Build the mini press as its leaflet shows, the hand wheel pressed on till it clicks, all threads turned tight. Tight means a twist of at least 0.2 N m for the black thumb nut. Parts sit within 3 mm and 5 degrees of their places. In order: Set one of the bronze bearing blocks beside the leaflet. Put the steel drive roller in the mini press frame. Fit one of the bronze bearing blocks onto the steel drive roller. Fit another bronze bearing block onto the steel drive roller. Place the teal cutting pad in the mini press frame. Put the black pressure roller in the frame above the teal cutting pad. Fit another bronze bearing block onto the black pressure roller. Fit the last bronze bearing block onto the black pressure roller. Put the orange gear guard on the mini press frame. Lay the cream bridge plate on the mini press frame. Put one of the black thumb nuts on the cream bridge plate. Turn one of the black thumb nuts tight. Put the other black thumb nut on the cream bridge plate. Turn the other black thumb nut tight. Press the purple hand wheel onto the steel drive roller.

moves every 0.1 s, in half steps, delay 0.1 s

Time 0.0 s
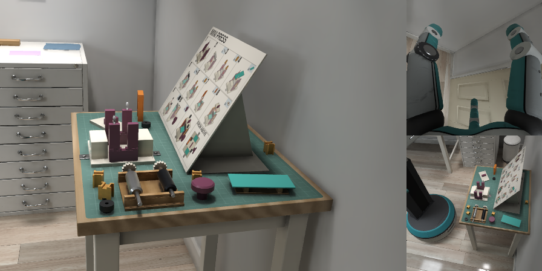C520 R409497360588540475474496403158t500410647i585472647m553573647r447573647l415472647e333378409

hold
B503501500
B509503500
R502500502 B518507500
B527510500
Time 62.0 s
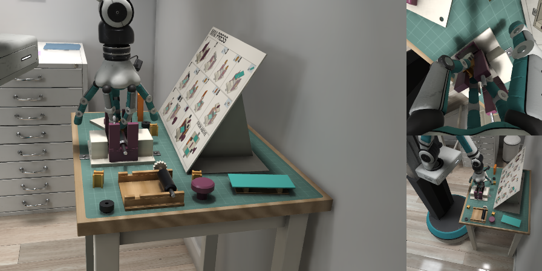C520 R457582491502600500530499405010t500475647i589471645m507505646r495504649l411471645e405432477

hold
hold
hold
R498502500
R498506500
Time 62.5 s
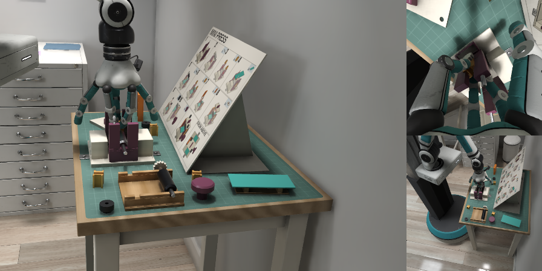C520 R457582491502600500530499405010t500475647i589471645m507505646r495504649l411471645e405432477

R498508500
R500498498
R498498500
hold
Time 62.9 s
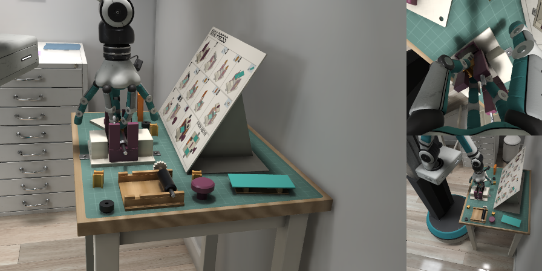C520 R457582491502600500530499405010t500475647i589471645m506504646r495504649l411471645e405432477

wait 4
R498502500
R498506500
R498508502
hold
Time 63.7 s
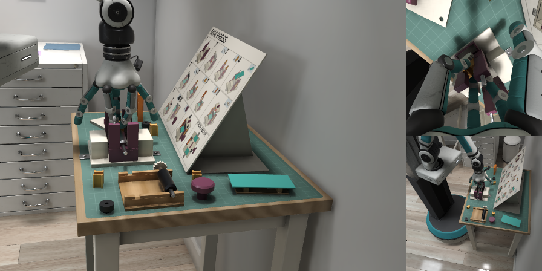C520 R457582490503600500530499405010t500475647i589471645m506504646r495503649l411471645e406432477

R498498500
hold
hold
hold
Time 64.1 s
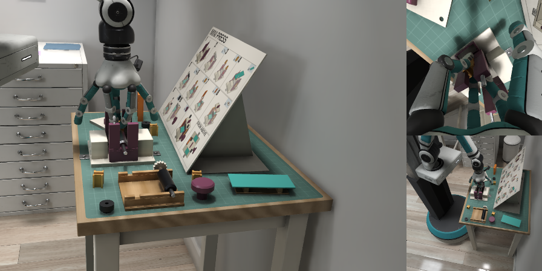C520 R457582491502600500530499405010t500475647i589471645m506504646r495504649l411471645e405432477

hold
hold
R498498498
hold
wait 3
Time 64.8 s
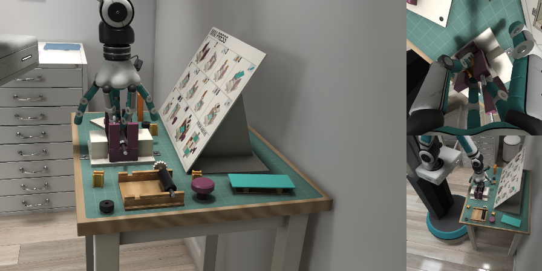C520 R457582490502600500530499405010t500475647i589471645m506504646r495504649l411471645e405432476

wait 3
Rt500510496m494493495r507485490
R498498500t500503499m499498499r501495498
Rt500499500m501500500r498500499
R498500500m501501500r497502499
R498500500t500499499m501501499r498501497
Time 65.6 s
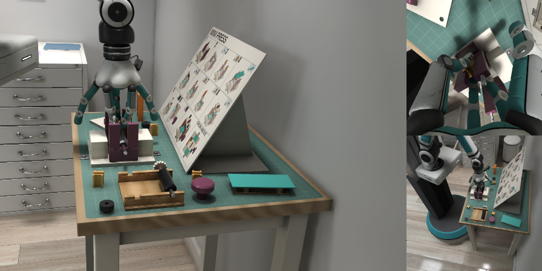C520 R457582491502600500530499405014t500473647i589471645m508506647r494506650l411471645e405432477

Rt500499500m501501499
Rt500496500m502502499r498502498
Rt500495500i509497495m505508500r496507499l491497495
Rt500497500i513496492m506511500r494511498l484495491
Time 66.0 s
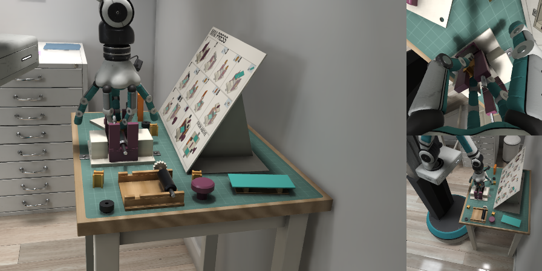C520 R457582491502600500530499405020t500470647i590470644m509508646r491508647l409471644e406432477

Rt500500499i517495490r495511500l484495491
Rt500502500i514496490l488496491
R498498500t500503500i509497494m501503501l491497492
Rt500503500i507498494l496498496
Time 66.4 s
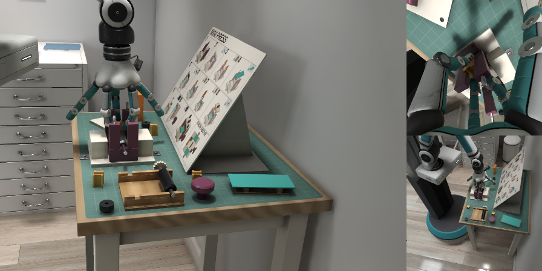C520 R457582491502600500530500405034t500470647i608465633m514518646r487518647l393466635e405432477

R498498502t500503500i505498496l493497493
R498496502t500503500
R496496502t500503500l493498494
R496496502t500503500l496499496
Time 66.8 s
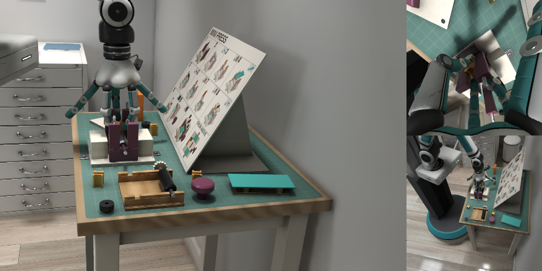C520 R456582492502600500530499405032t500474647i613463629m514519647r487519647l390464632e405431477

R498498502t500503500l496499496
R498498502
Rl498499498
hold
